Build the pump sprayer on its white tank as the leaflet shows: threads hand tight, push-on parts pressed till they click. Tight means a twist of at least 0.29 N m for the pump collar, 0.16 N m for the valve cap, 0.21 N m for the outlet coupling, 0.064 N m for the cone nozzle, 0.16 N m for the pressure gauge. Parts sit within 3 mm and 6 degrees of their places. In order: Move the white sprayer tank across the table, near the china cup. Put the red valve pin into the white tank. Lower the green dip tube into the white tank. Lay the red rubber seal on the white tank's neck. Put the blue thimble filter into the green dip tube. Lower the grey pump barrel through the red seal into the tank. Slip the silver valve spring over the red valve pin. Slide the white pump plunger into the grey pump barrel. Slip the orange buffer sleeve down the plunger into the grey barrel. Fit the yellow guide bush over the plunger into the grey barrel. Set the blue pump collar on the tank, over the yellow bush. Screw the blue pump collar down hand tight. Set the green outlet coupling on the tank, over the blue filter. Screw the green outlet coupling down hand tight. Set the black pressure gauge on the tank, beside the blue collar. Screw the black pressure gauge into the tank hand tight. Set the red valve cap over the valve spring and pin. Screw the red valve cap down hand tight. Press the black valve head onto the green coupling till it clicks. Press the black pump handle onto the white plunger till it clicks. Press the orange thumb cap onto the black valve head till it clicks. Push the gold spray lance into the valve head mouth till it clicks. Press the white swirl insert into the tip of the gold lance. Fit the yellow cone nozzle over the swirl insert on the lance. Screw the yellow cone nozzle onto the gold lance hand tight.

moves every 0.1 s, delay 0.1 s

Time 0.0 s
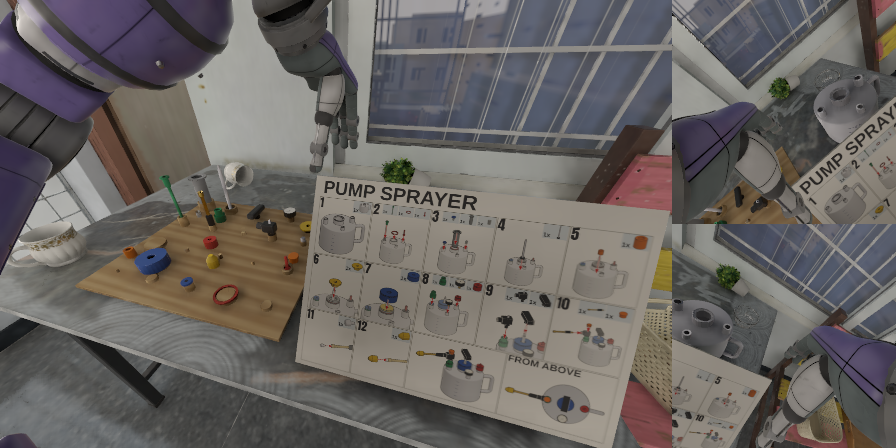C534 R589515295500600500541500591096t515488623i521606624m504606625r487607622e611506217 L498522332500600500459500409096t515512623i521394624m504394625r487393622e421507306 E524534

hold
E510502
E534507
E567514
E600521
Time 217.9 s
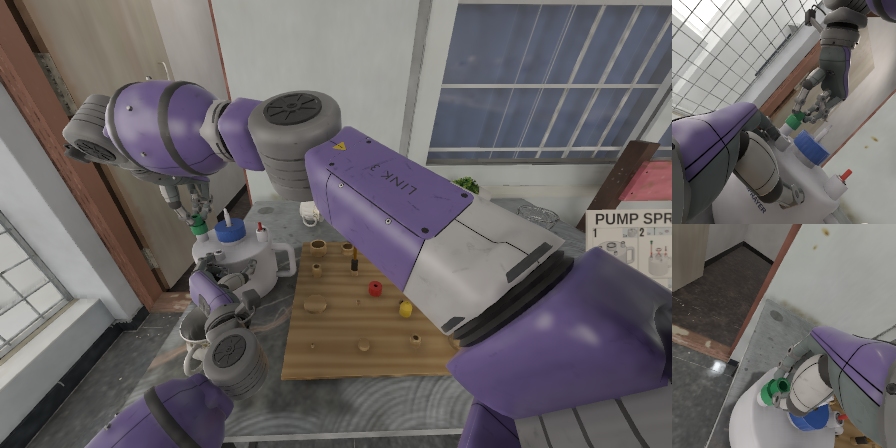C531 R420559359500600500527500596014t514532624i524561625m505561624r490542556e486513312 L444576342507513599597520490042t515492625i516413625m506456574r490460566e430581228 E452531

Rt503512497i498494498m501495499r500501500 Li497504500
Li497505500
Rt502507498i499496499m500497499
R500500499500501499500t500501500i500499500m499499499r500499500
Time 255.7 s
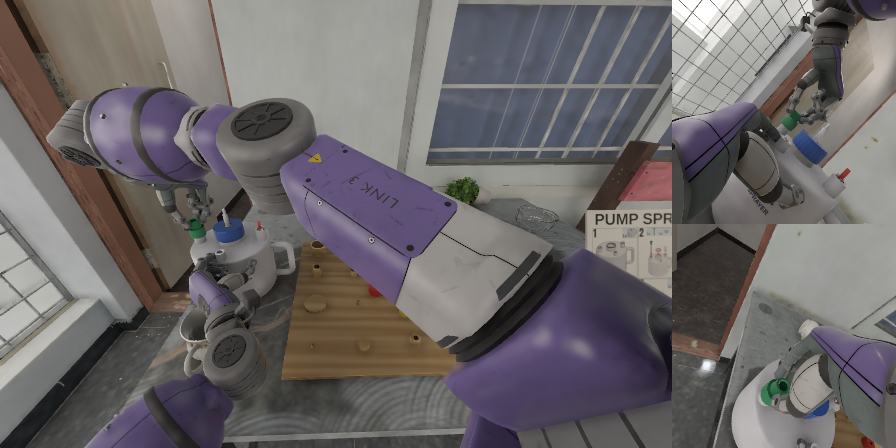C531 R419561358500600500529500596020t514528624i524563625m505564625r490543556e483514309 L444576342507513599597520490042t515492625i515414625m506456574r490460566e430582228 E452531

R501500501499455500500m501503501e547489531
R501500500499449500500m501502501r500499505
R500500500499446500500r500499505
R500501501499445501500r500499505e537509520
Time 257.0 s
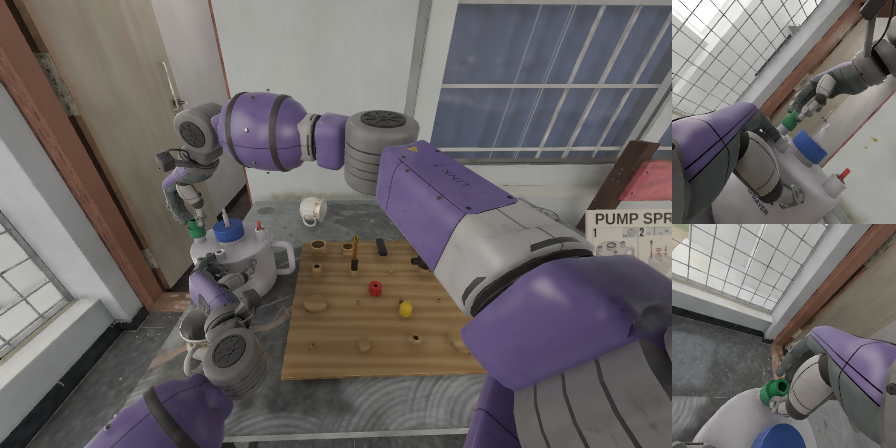C531 R419561358500600500409500542026t515526624i524567625m506568625r490540566e513517329 L444575341507513599597520490042t515492625i515415625m506456574r490460566e430581228 E452531

Rt500504500i500496500m500495500
Rt500499500i500496500
Rt501503499i499500500m500499499 Li498505500
R500501500499501500500t501508498i499499499m500498498r500500498
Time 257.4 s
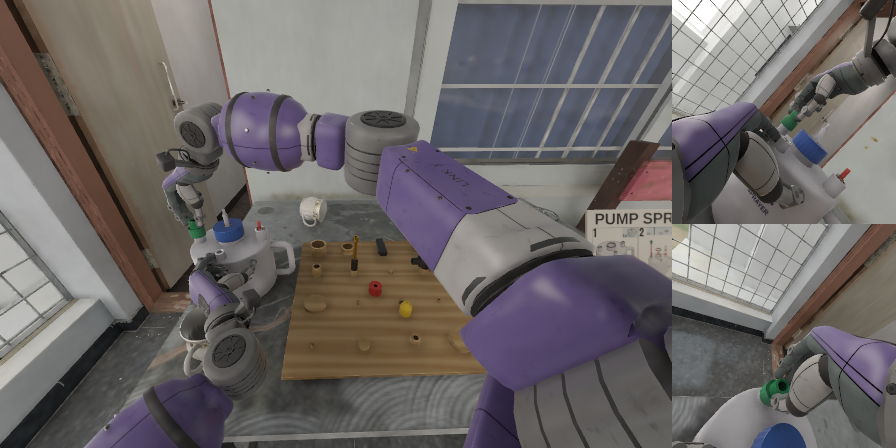C531 R419561358500600500409500542018t515529625i524562625m506562626r490540566e513517329 L444575341507513599597520490042t515492625i515415625m506456574r490460566e430581228 E452531

R500501500499512500500r500500497
R500500500500525500500m500497499
R499500500500538499500t501508498i500497500m500496499r500500497e486483491
R499501500500546499500t502510498m500495499r500500497
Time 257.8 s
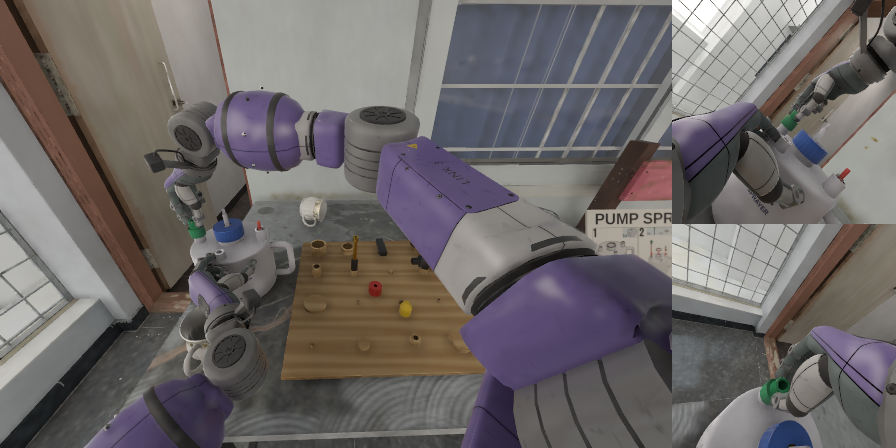C531 R420561358500600499419500558016t514531624i523563624m506561624r490540563e513515328 L444575341507513599597520490042t515492625i515414625m506456574r490460566e430582228 E452531

R499500500501544500500t503511497i499495499m499495498
R499500500501536500500t504513496m499494497r500501497
R499500500501521500500t504514495i499495498m499493497
Rt504515495i499494498r500501497
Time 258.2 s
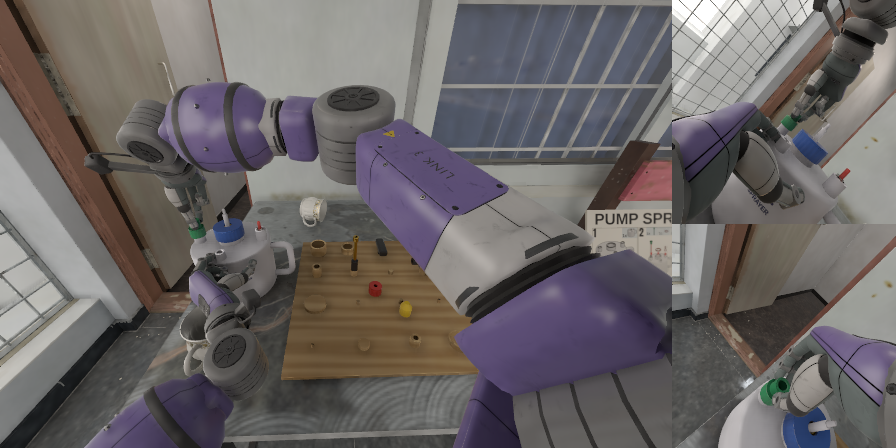C531 R419561358500600499471501596014t513532624i523561625m506560624r490541559e502510322 L444576341507513599597520490042t515492625i515415625m506456574r490460566e430582228 E452531

hold
Rr500501498
Rt503512497i499495499m500495498
Rt501504499i500498499m500498499r500500501
R499500501t500499500i500501500m500501500
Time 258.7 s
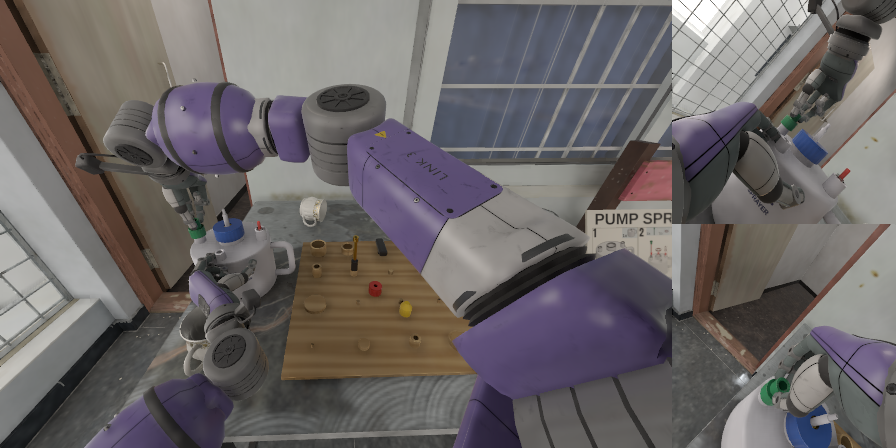C531 R419561358500600500473500596014t513532624i523561625m506560624r490542556e501510322 L444576341507513599597520490042t515492625i515415625m506456574r490460566e430582228 E452531

Rt500499500
Rt500499500i500502500m500502500
Rt501499500i500503500m500503500
R500500500500499500500t501496500i500506500m500506500
R500501500500489500500t502491500i500508501m500509501r500499504e509498504
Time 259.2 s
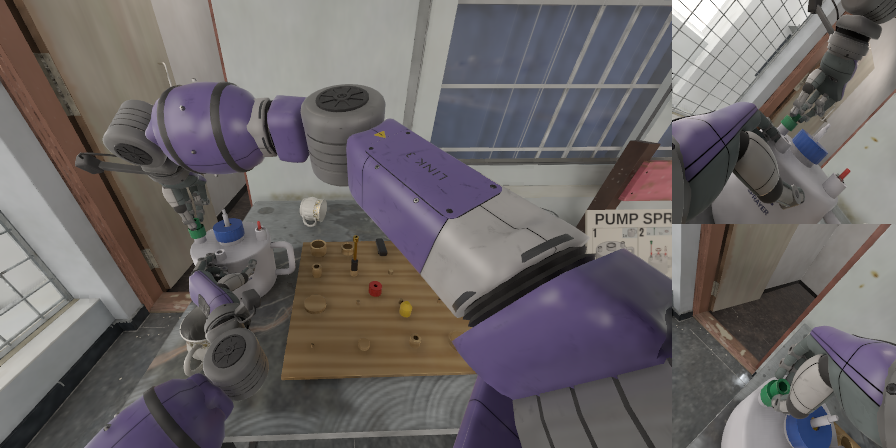C531 R419561358500600500473500596020t513528624i523564625m506564625r490542558e501510322 L444576341507513599597520490042t515492625i515415625m506456574r490460566e430582228 E452531

R500501501500476500500t501493500i500507500r500499505
R501500501499464500500i501505500m501505500r500499506
R501500501499456500500r500499504
R500501501500458500500r500499503e518512510
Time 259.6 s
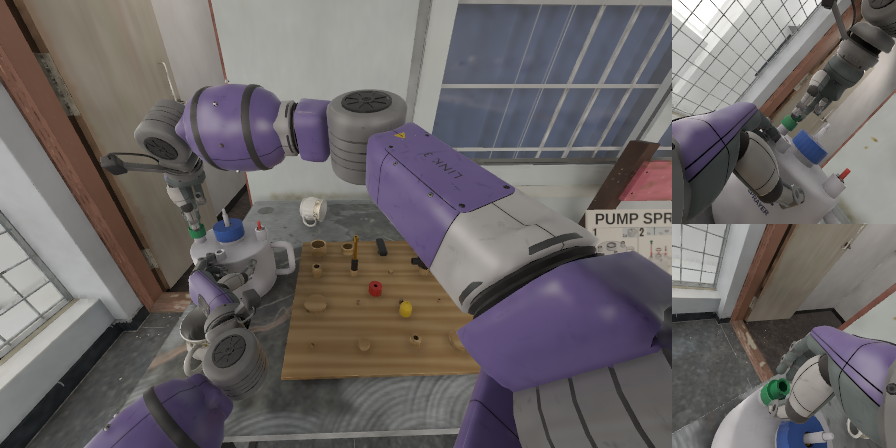C531 R419561358501600500436501577036t514521624i524572625m506572625r490541564e508512325 L444575341507513599597520490042t515492625i515415625m506456574r490460566e430581228 E452531

R500501501500467501500
R500504500500481501500r500500501
R500508501
R500510500
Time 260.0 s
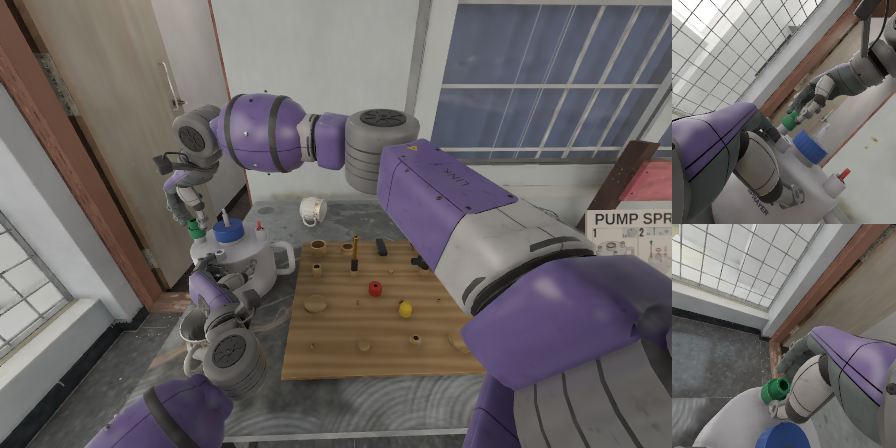C531 R419562358500600500411500545037t514521624i524573625m507573625r490540566e513517329 L444576341507513599597520490042t515492625i515415625m506456574r490460566e430582228 E452531

R500510500
R500507501
hold
hold
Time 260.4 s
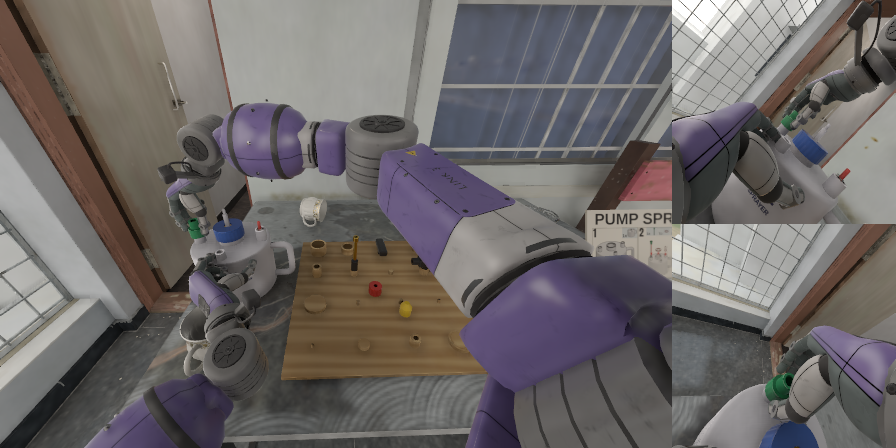C531 R419565358500600500411500545037t514521624i524573625m507573625r490540566e514518329 L444576341507513599597520490042t515492625i515415625m506456574r490460566e430582228 E452531

hold
Rt501504500i500496500m500496500
R499500499t501510500i500491500m500490500 Li498504500
Rt501504500i499499500m500499500
Rt502515497i499495499m499495498r500500498
Rt503528490i498490497m499490495r500500497
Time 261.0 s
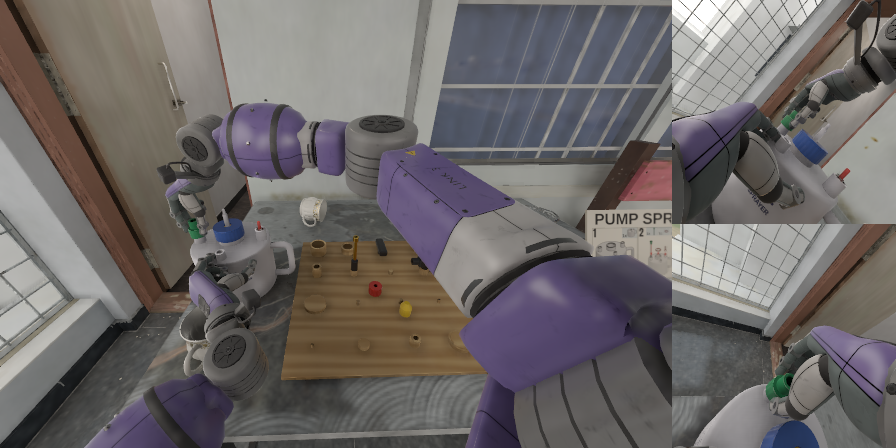C531 R419565358500600500411500546028t514524624i524567625m507567625r490540566e513518329 L444576341507513599597520490042t515492625i515414626m506456574r490460566e430582228 E452531

Rt504536485i498485495m499485494r500500497
Rr500500497 Li498505499
R499500501t505536484i498483494m500483493r500500497
Ri498483495r500500497
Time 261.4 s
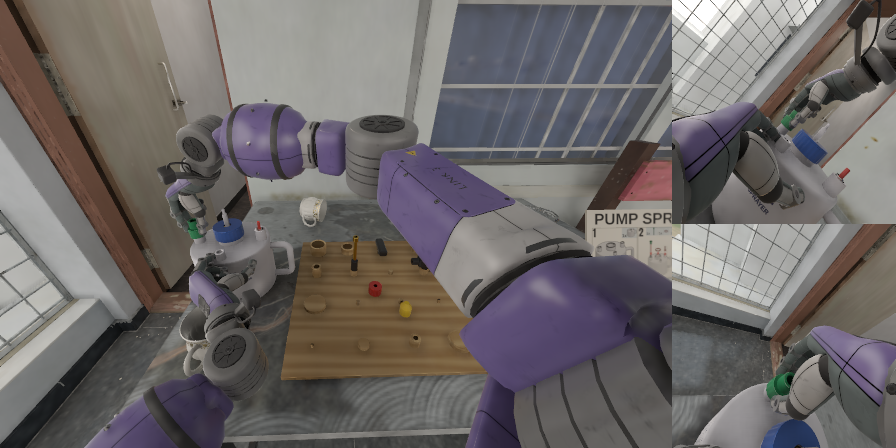C531 R419566358500600500411500545024t514528624i523567624m505566624r490540562e514518329 L444576341507513599597520490042t515492625i515414625m506456574r490460566e430582228 E452531

Rr500501497
Rr500501497
hold
R499500501500501500500t505535485m499484494r500501498
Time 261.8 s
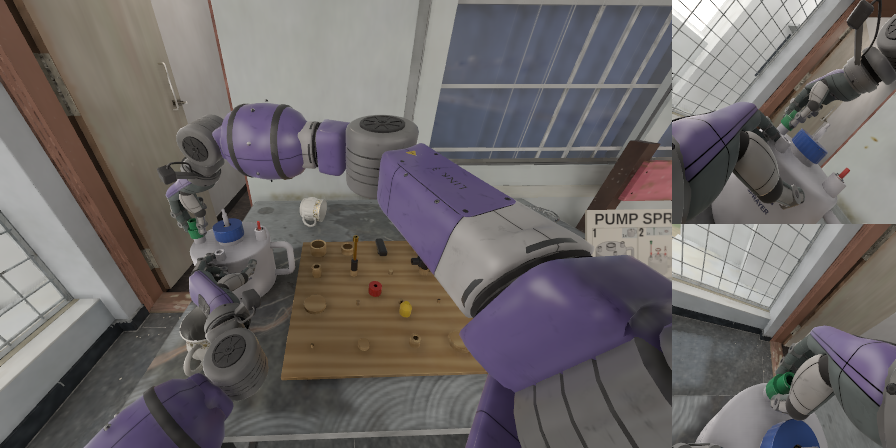C531 R419565358500600500411500545023t514528624i523566625m507566624r490541558e514518329 L444576342507513599597520490042t515492625i515414625m506456574r490460566e430582228 E452531

R499500501500509500500
R499500500500515500500 Li498506500
R499500500500511500500t504534486i498484495m499485494r500501499
hold
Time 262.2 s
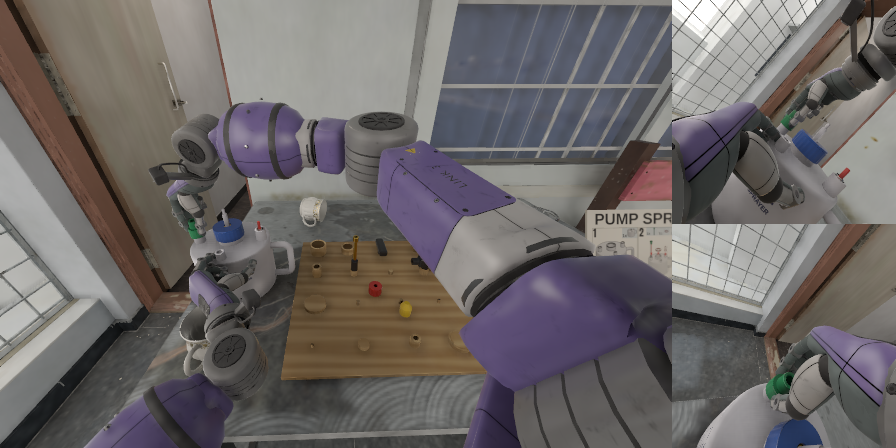C531 R419565358500600500417500555023t515528624i523566625m506566624r490542557e513517329 L444576342507513599597520490042t515492625i515414625m506456574r490460566e430581228 E452531

R499500501500501500500t504532487i499485495m500486494
Li498506500
R499500501500502500500
R499500500500509500500e497493497
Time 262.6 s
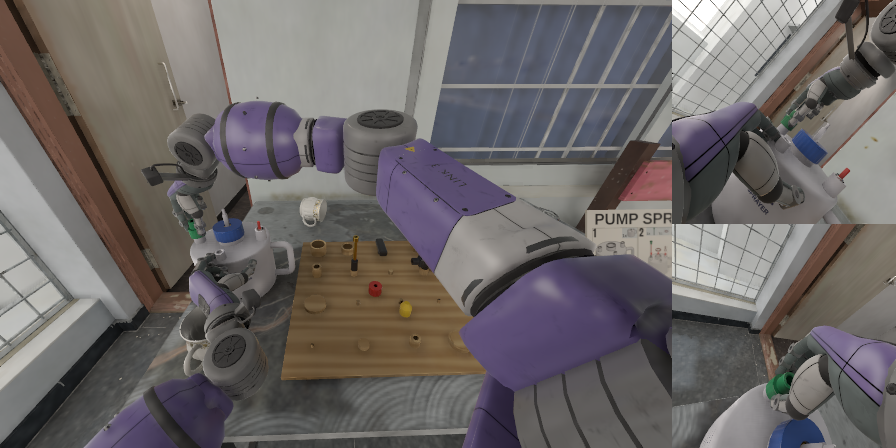C531 R419565358500600500419500559023t515528624i524566625m506566624r490543556e513517329 L444576342507513599597520490042t515492625i515414625m506456574r490460566e430582228 E452531

R499500500500515500500 Li498506500
R499500500500512500500
Rt504531488i497486496
R499500501
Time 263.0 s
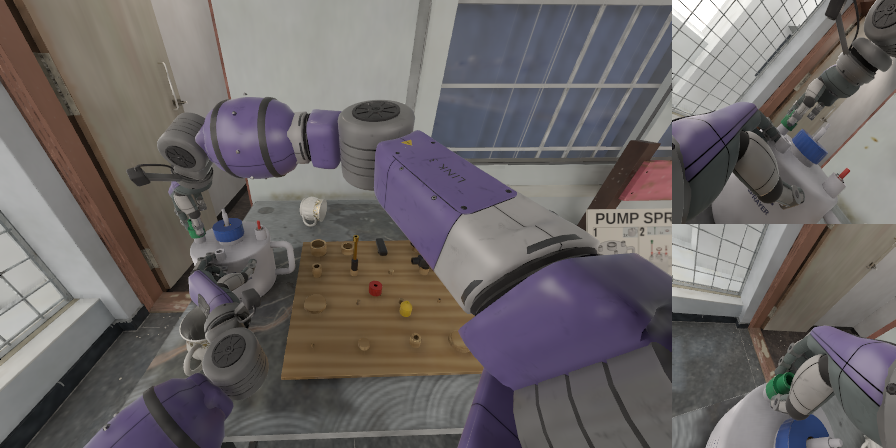C531 R419565358500600500429500571023t514528624i524566625m507566624r490543556e511514327 L444575341507513599597520490042t515492625i515415625m506456574r490460566e430581228 E452531

hold
R499500501500501500500
R499500501500509500500
R499500500500515500500
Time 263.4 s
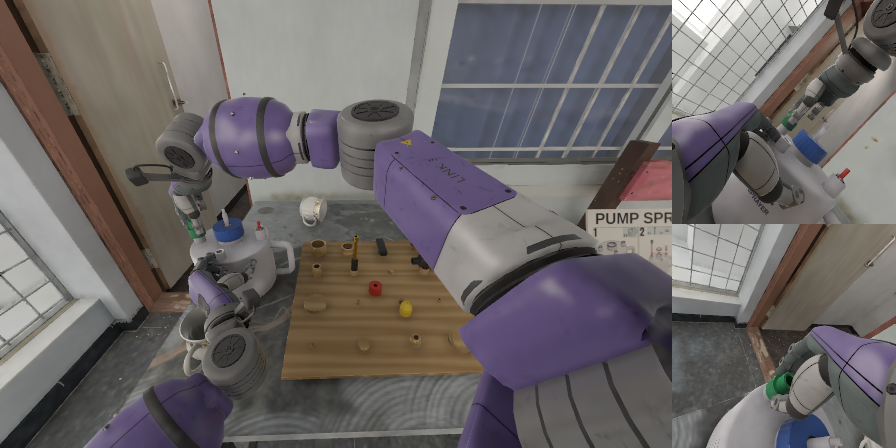C531 R419565358500600500431500573024t514527624i524566625m507566624r490543556e510514327 L444575341507513599597520490042t515492625i515414625m506456574r490460566e430581228 E452531

R499500500500511500500t504530489i498487496m499487495
hold
hold
R499500501500509500500
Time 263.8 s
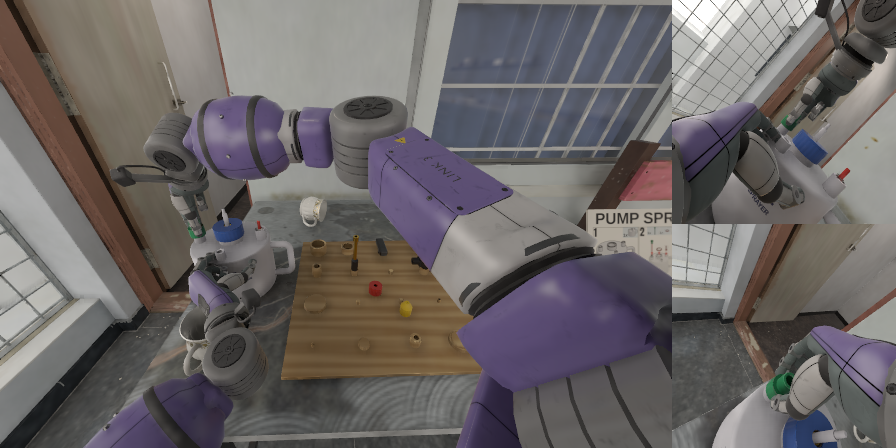C531 R419565358500600500441500581024t514527624i523566625m506566624r490543556e509513326 L444575341507513599597520490042t515492625i515415626m506456574r490460566e430581228 E452531

R499500501500516500500
R500500500500512499500
R500500501500505499500
hold
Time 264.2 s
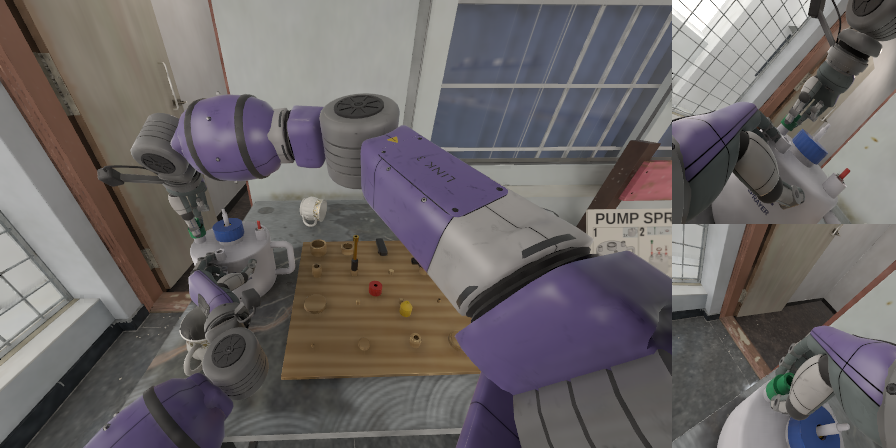C531 R419565358500600500453500589024t514527624i523566625m506566625r490543556e506513325 L444575341507513599597520490042t515492625i515415626m506456574r490460566e430581228 E452531

hold
R500500501500509500500e493495495
R500500500500516500500
R499500500500512500500
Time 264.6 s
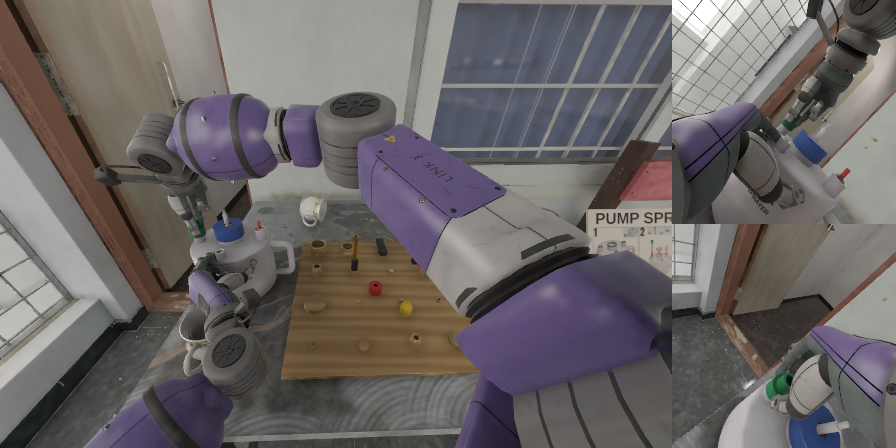C531 R419565358500600500463500593024t514527624i523566625m506566625r490543556e503511323 L444575341507513599597520490042t515492625i515415626m506456574r490460566e430581228 E452531

hold
hold
R500500500500508500500
R500500500500514500500t506530489
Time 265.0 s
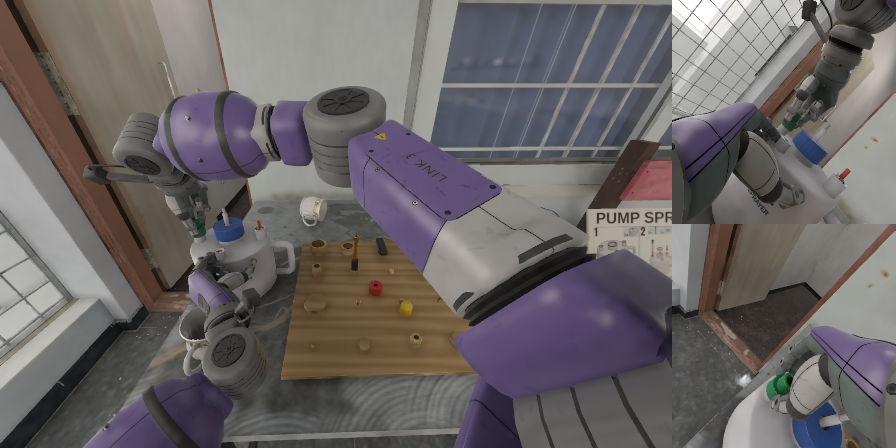C531 R419565358500600500469500595024t513527624i523566625m506566625r490543556e502511322 L444575341507513599597520490042t515492625i515415626m506456574r490460566e430581228 E452531

R500500500500510500500 Li498505499
hold
hold
Li498504500
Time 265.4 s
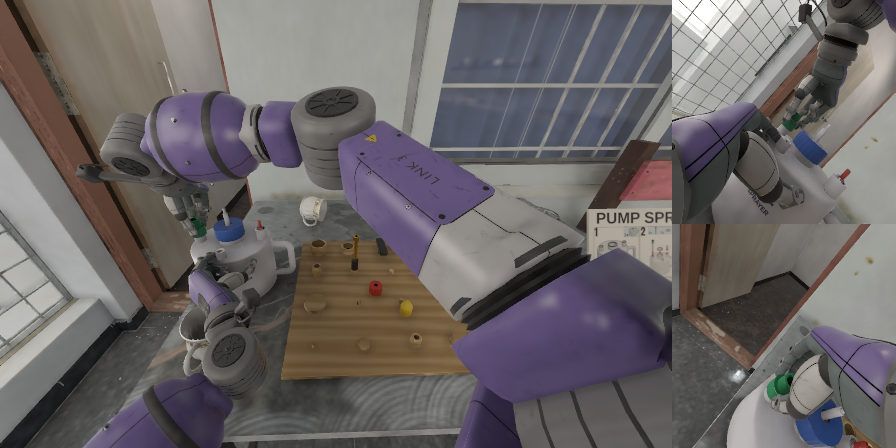C531 R419565358500600500482500598024t513528624i523566625m506567625r490543556e499511321 L444575341507513599597520490042t515492625i515415625m506456574r490460566e430581228 E452531

R499500500500501500500
R499500500500506500500
R500500500500511500500
R500500500500508500500t508529489
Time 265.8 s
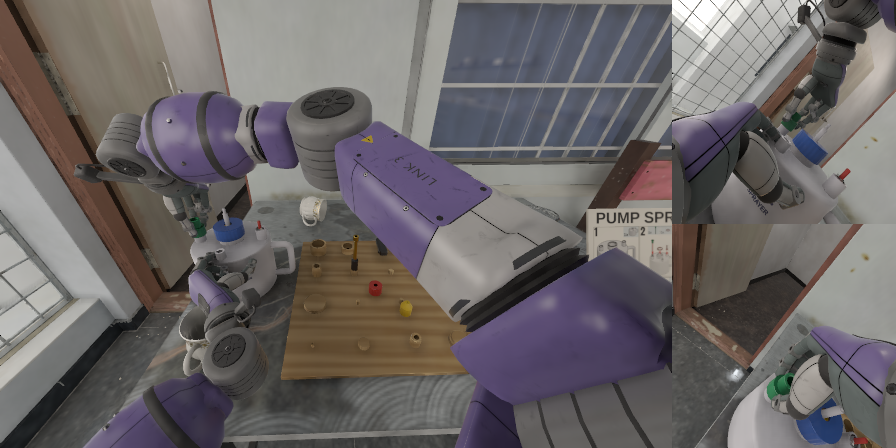C531 R419565358500600500488500599024t513528624i523566625m506567625r490543556e498511320 L444575341507513599597520490042t515492625i515415625m506456574r490460566e430581228 E452531

hold
hold
R499500500500506500500
R499500500500511500500
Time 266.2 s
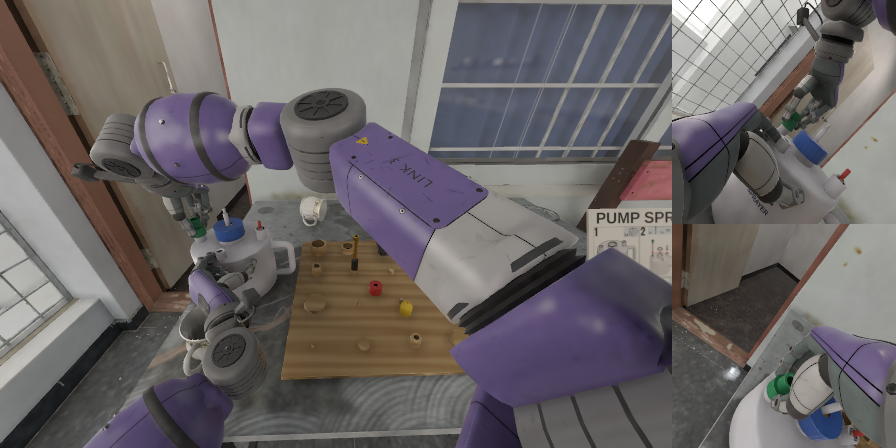C531 R419565358500600500494500600024t513528624i523566625m506567625r490543556e496512319 L444575341507513599597520490042t515492625i515415625m506456574r490460566e430581228 E452531

R500500500500509500500 Li498504500
hold
Rt508529489m499485494
Li498503500
R500500500499501499500
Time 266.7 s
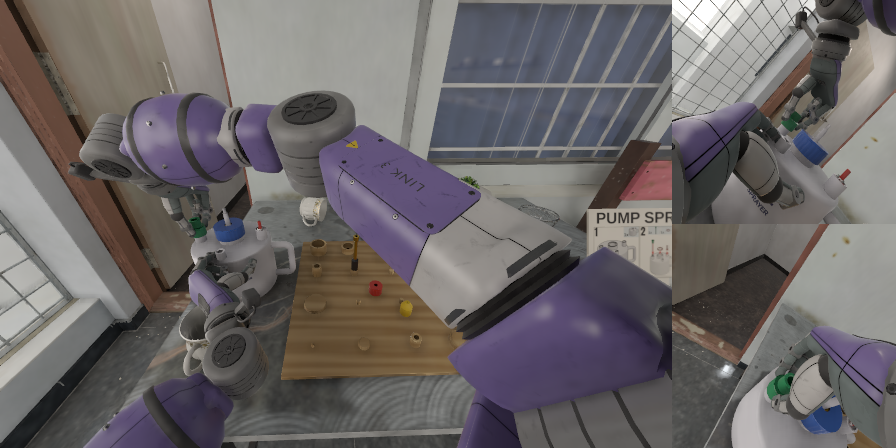C531 R419565358500600500503500600023t513528624i523565625m506567625r490543556e493512317 L445575341507513599597520490042t515492625i515415625m506456574r490460566e430581228 E452531

R500500500499506500500
R500500500500511500500
R500500499500509500500
hold
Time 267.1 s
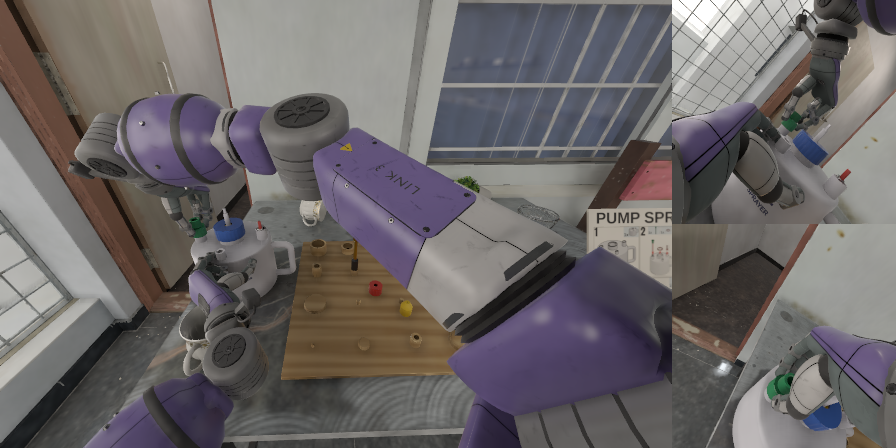C531 R419565358500600500511500599023t513528624i524565625m506567625r490543556e491513316 L445575341507513599597520490042t515492625i515415626m506456574r490460566e430581228 E452531

Rt510529489i498487495m500484493
R499500500
Li497502500
Rt510530488m500483493 Li497502499
R499500500500501500500t510532487i497486495
R500500500500506500500m499482492 Li498502499
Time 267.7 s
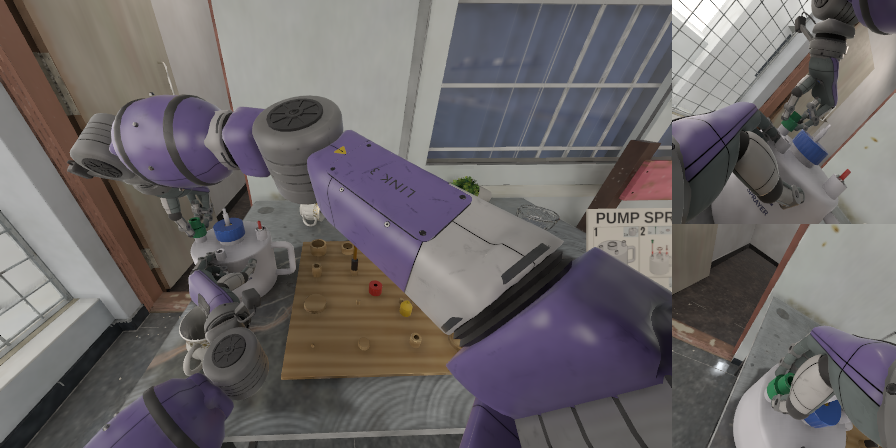C531 R419565358500600500514500599023t513528624i524565624m506567625r490543556e490514315 L445575341507513599597520490042t515492625i515415626m506456574r490460566e430581228 E452531

R500500500500511500500
R500500500500508500500
R499500499500503500500 Li498502500
hold
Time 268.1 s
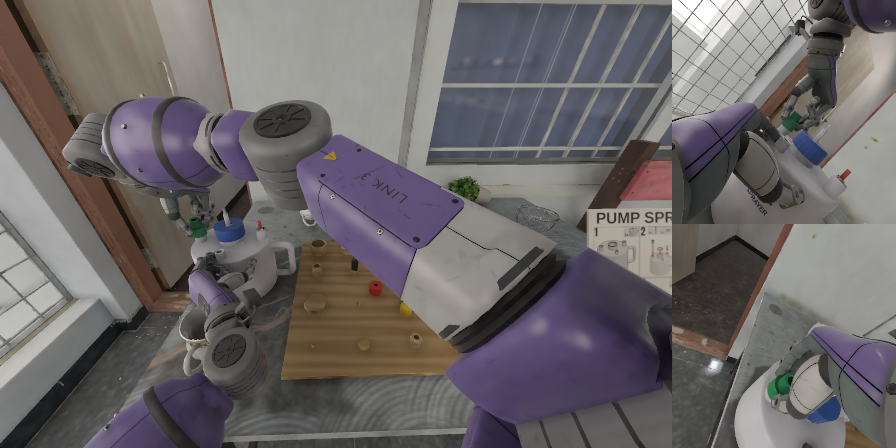C531 R419565358500600500523500597023t513528624i523565624m506568625r490543556e487515313 L445575341507513599597520490042t515492625i515415625m506456574r490460566e430581228 E452531

hold
R500500500
Rt507520494i499491498m500489496 Li498503501
Rt501504499i500499499m500498499
Rt500499500i500501500m500501500
Rt500498500i499501500m500501500
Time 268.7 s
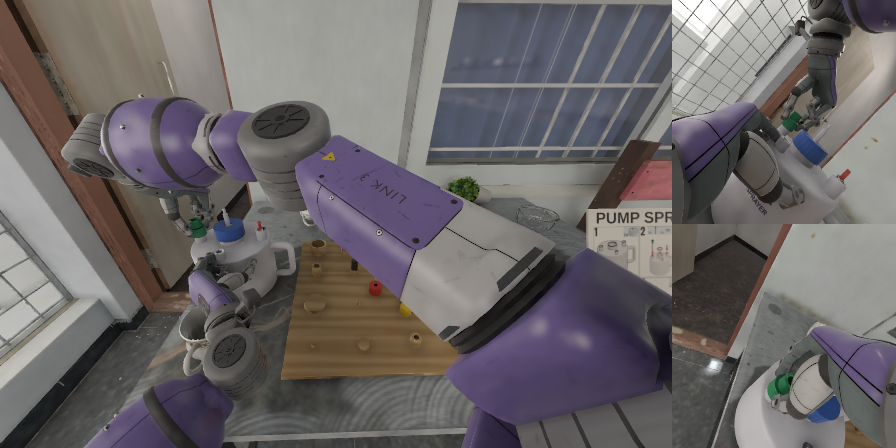C531 R419565358500600500524500597024t513528624i524566625m506569625r490543556e487515313 L445575341507513599597520490042t515492625i515415626m506456574r490460566e430581228 E452531

Rt501498500i499502500m500501500
Rt501498500i500502500m500501500
Rt501493500i500507500m500505500r500499503 L500503501i498502499
Ri500507500m500506499r500498506
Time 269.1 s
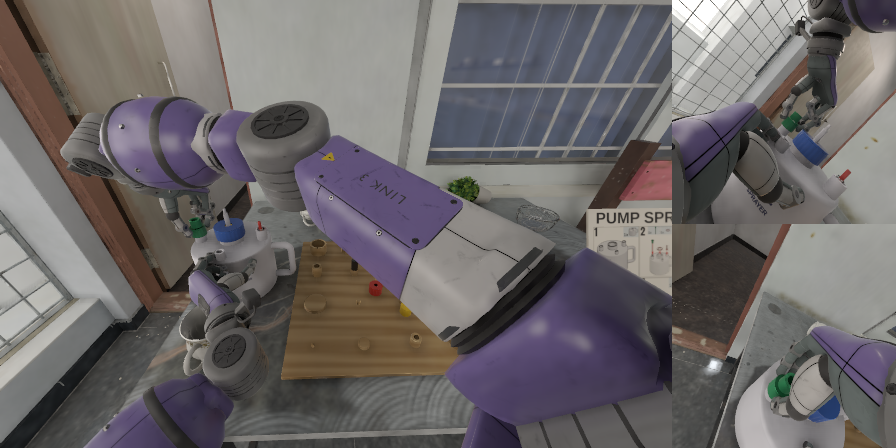C531 R419565358500600500524500597030t514525624i523569625m506571625r490543556e486515313 L445575341507513599597520490042t515492625i515415626m506456574r490460566e430581228 E452531

Ri500504501m500503500r500497507
Rt501499500m500499500r500499506
Rt501497500i500502500m500501500r500500504
R500496501t501492500i500507500m500507500
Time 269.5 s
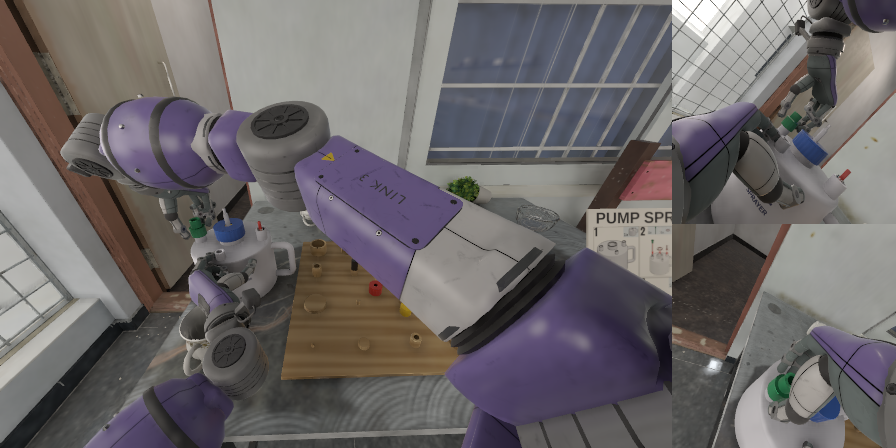C531 R419565358500600500524500597040t514520624i523575626m506575625r490540564e486515313 L445575341507513599597520490042t515492625i515415625m506456574r490460566e430581228 E452531

R501489502499500500500t500487500i500512500m500512500e499492497
R505482504497500500500r500500501
R511477506494500501500
R520478510490501501500
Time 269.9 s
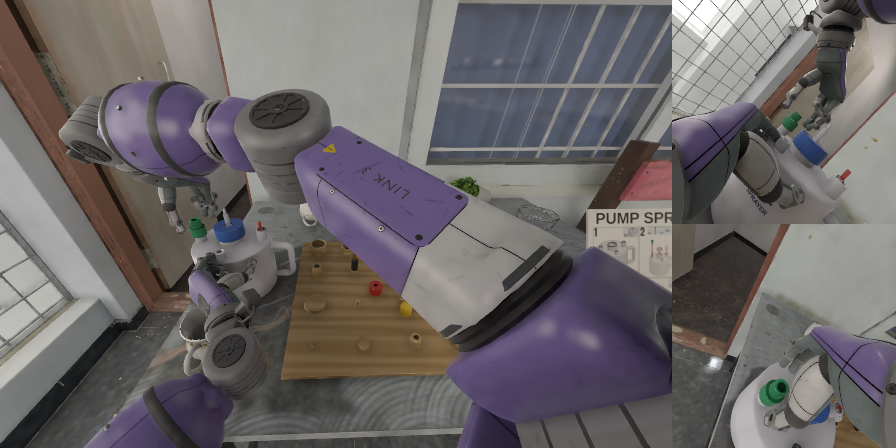C531 R421559359500600496524503597063t515508624i523586626m506586625r490540566e487512312 L445575341507513599597520490042t515492625i515415625m506456574r490460566e430581228 E452531

R528481514487501502500
R537486516486502503500 Li499502500
R544490516485503504500
R548497514486504505500e545496524
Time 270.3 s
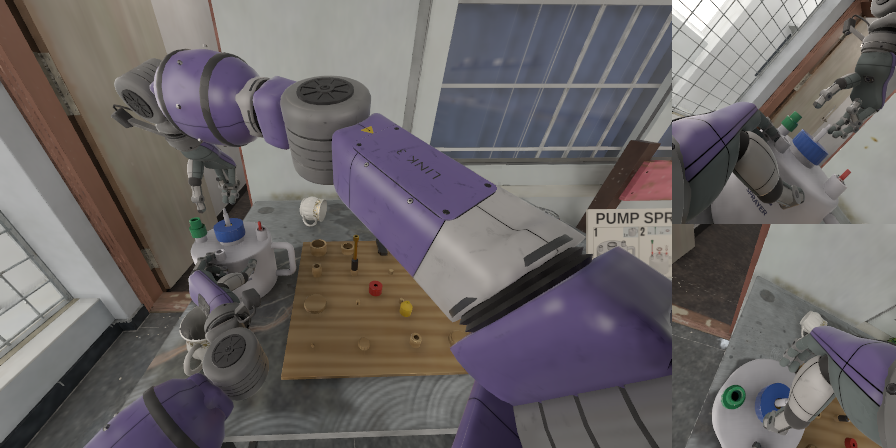C531 R437551364494597475527526593066t515506624i523587625m506587625r490540566e501508321 L445575341507513599597520490042t515492625i515415625m506456574r490460566e430581228 E452531

R549506512488504505500e551501523
R550513512491504504500e553506520
R551516511492505504500e553509516
R551516510494506503500
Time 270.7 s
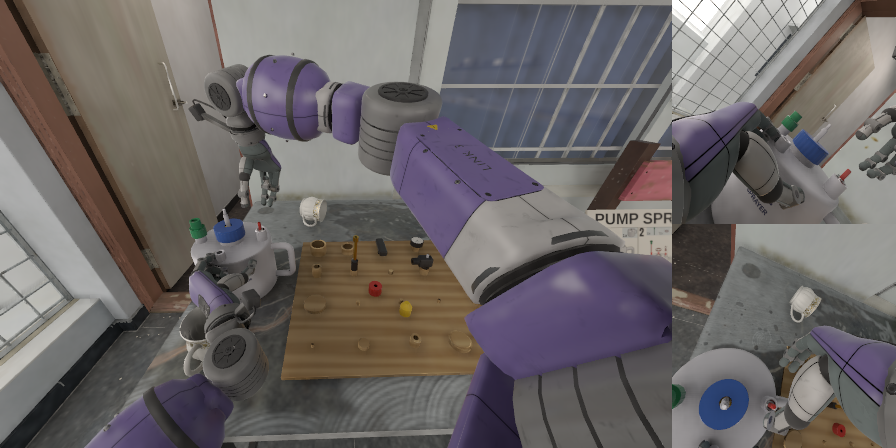C531 R456555368487592463529540587066t515506624i523587625m506587625r490540566e518509328 L444576341507513599598520490042t515492625i515415625m506456574r490460566e430582227 E452531

R550515510496505503500
R550514510497505503500
R551514510498505502500 Li497502501
R550513509499504501500
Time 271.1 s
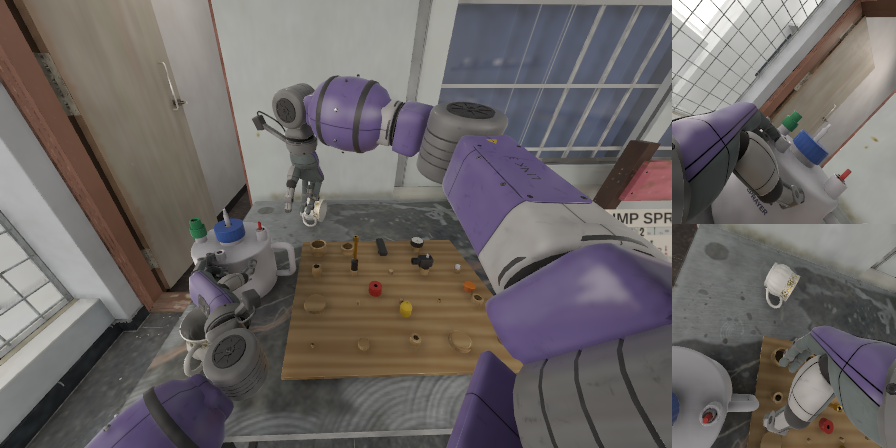C531 R478561372479589459534546582066t515506624i523587625m506587625r490540566e541515332 L444575341507513599598520490042t515492625i515414625m506456574r490460566e430582227 E452531

R550513509500504501500
R549513509502504501500e541510491
R549513510503504500500 Li498502499
R549512509503503500500
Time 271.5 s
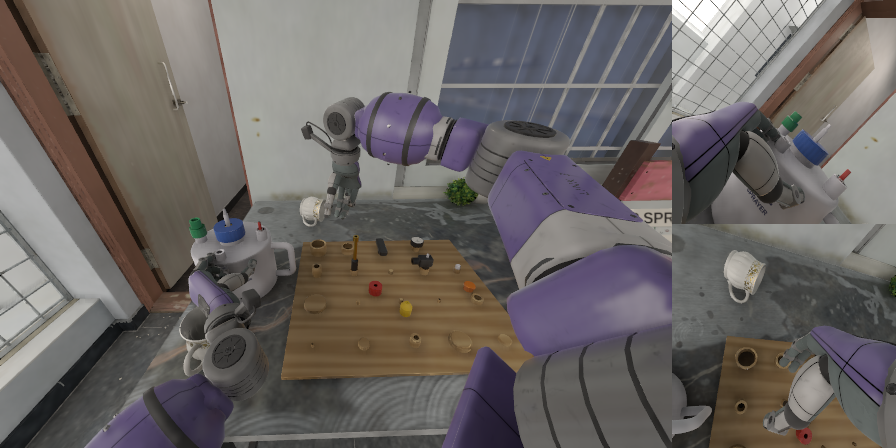C531 R500566376474589462539545580066t515506624i523587625m506587625r490540566e561520329 L445575341507513599597520490042t515492625i515414626m506456574r490460566e430581227 E452531

R550513509504503499500
R549513509505503498500
R549513509505502498500
R548513509506500497500
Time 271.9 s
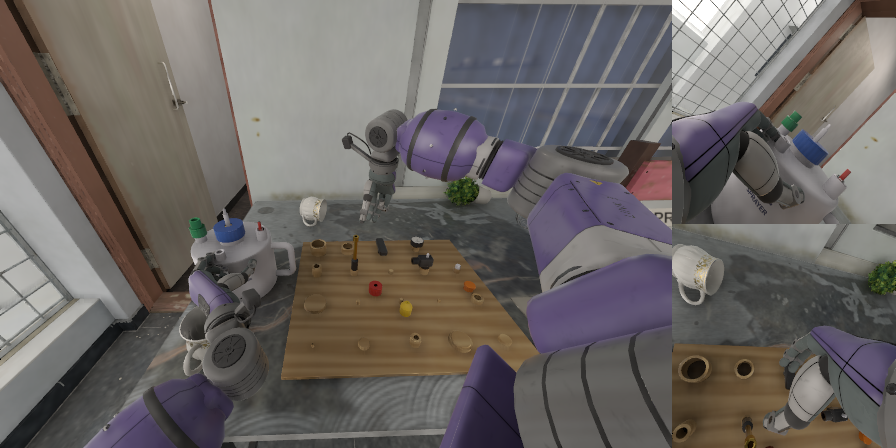C531 R522572381474592469543539582066t515506624i523587625m506587625r490540566e576527323 L445575341507513599597520490042t515492625i515414625m506456574r490460566e430582228 E452531

R548514509507500496500
R547515509509499495500
R547517510510497494500
R542517510510495492500 Li498503499
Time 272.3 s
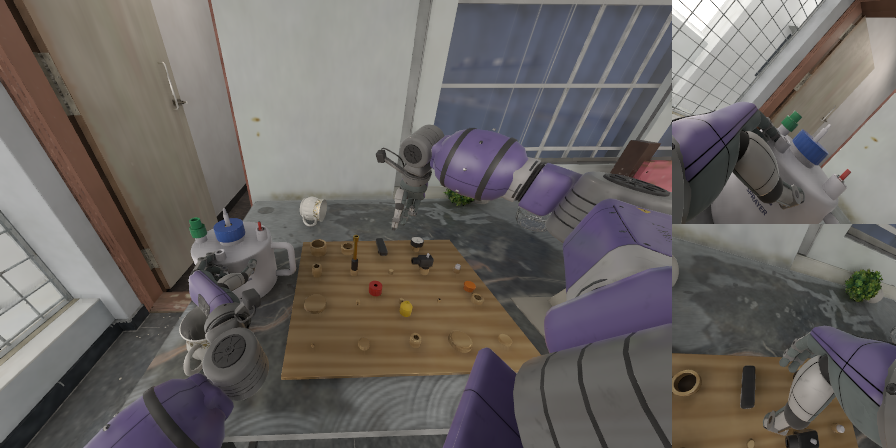C531 R546579386481597482543524587066t515506624i523587625m506587625r490540566e591535313 L445575341507513599597520490042t515492625i515414625m506456574r490460566e430582228 E452531

R536518509511493491500
R526517507510492491500
R517514505509492492500 Li498503500
R508511504507493493500
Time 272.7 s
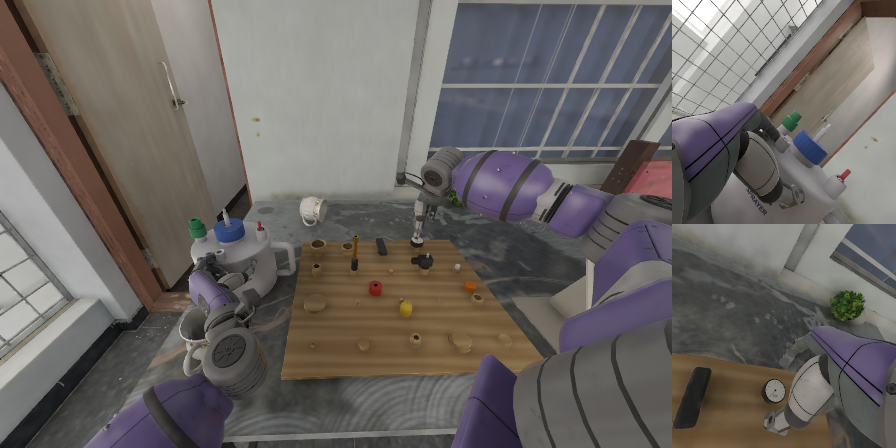C531 R558586389494600494536508593066t515506624i523587625m506587625r490540566e595538307 L444575341507513599597520490042t515492625i515414625m506456574r490460566e430581228 E452531

R504508502504496495500
R501504501502498498500
hold
hold
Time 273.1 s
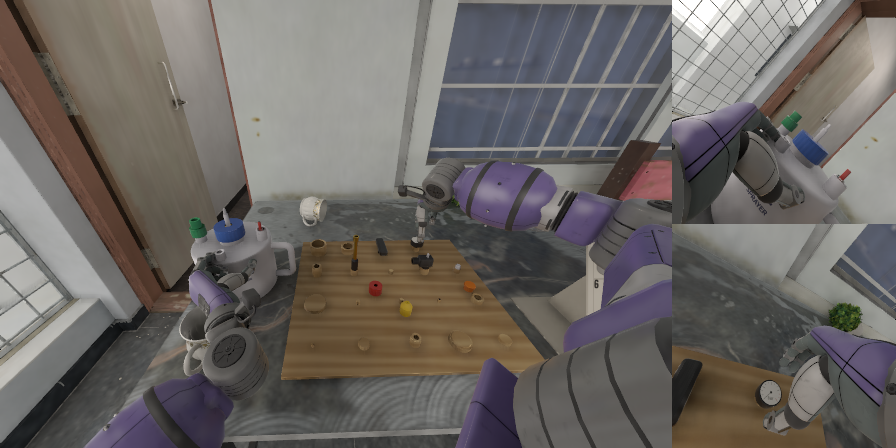C531 R560588390500600500531500595066t515506624i523587625m506587625r490540566e597539305 L445575341507513599597520490042t515492625i515415625m506456574r490460566e430581228 E452531

R500506501500500500500t500504500i500499500m500498500
R500512501t500507500i500495500m500495500
R500513501
R499511501t500505500i500495500m500495500 Li498503501
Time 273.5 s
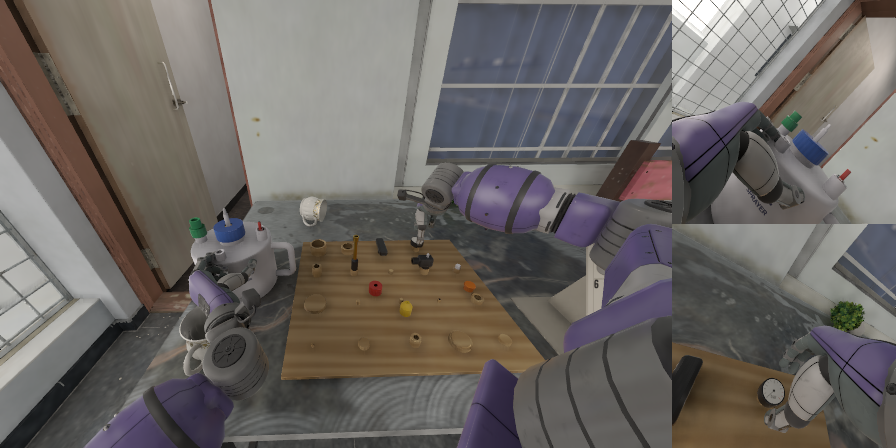C531 R560592390500600500531500595058t515511624i523584625m506584625r490540566e597539305 L445575341507513599597520490042t515492625i515415625m506456574r490460566e430581228 E452531

R499510501t500505500i500495500m501495500
R500509500i500495500m501495500
R500505500t500504500i500495500m500495500
Rt500503500i500495500m500495500
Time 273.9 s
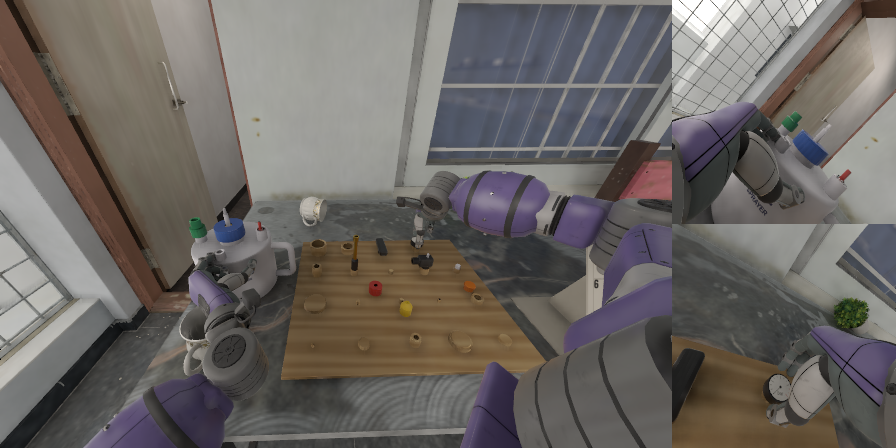C531 R560596390500600500531500595045t515517624i523577626m507577625r490540566e597538306 L444575341507513599598520490042t515492625i515415626m506456574r490460566e430582228 E452531

Rt500504500i500495500m500495500 Li498502499
Ri500495500m500495500
Rt500503500i500495500m500495500
Rt500503500i500495500m500495500
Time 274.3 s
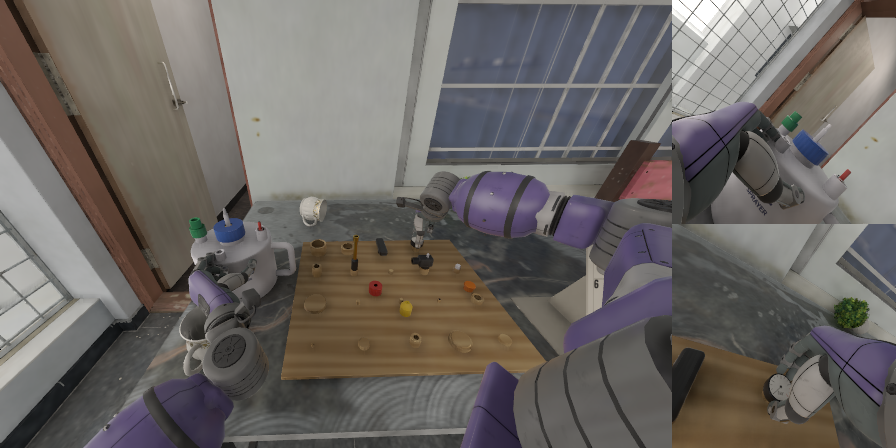C531 R560596390500600500531500595036t515520624i523571626m506571625r490540566e597538305 L444575341507513599597520490042t515492625i515415625m506456574r490460566e430581228 E452531

Rt500504500i500495500m500495500
Rt500499500i501500500m500495500
Rt501504499i500497499m500499499
Rt501512498i499494498m500496498r500500498
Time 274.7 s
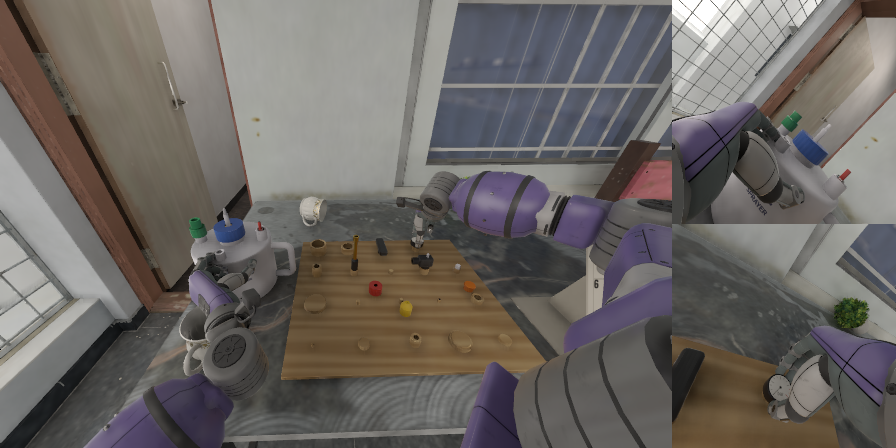C531 R560596390500600500531500595033t515520624i524569626m506567625r490540566e597538305 L445575341507513599597520490042t515492625i515414625m506456574r490460566e430581228 E452531

Rt501515497i499493498m500495498r500500497
R499495500
R499488500t501515497i499492498m499494498r500500497
R497481500500499500500i499491498m499493498r500500497
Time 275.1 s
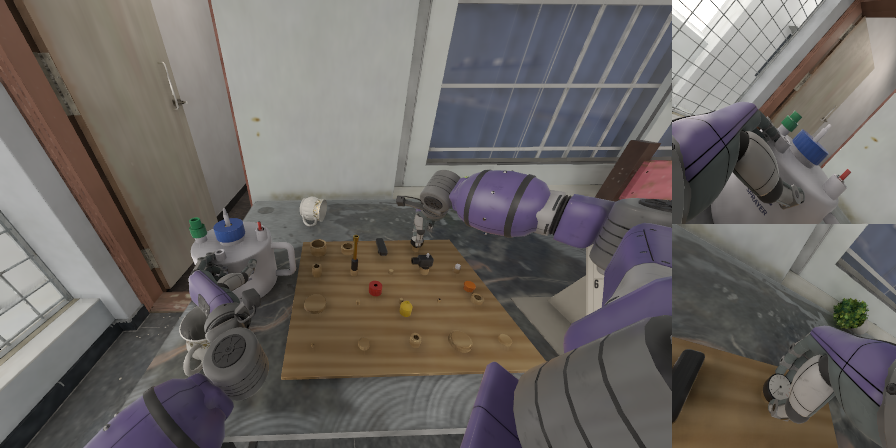C531 R560593390500600500531500595031t515522624i524568625m506567625r490540563e597538305 L445575341507513599597520490042t515492625i515414625m506456574r490460566e430581228 E452531

R494477498500497500500t502515497
R485478494500493500500r500500497e500504499
R476481491500490500500t502516497
R468482489500486500500i499491498r500501497
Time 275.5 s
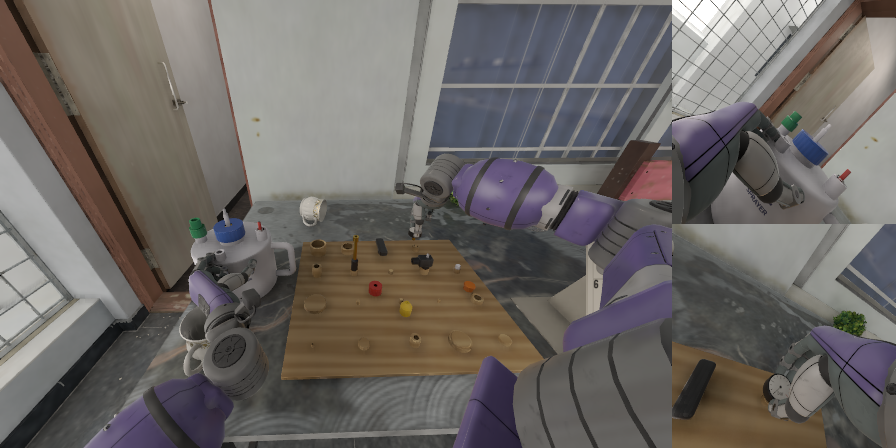C531 R554584388500600500521500598030t515522624i524568625m506567625r490541559e597539305 L444575341507513599597520490042t515492625i515415625m506456574r490460566e430582228 E452531

R462481486499483500500
R461481485499483500500t501517496m500493497r500501498
R459481484500482500500t501518495i498489497m500492497r500501499
R459481484500482500500t502520495r500501499
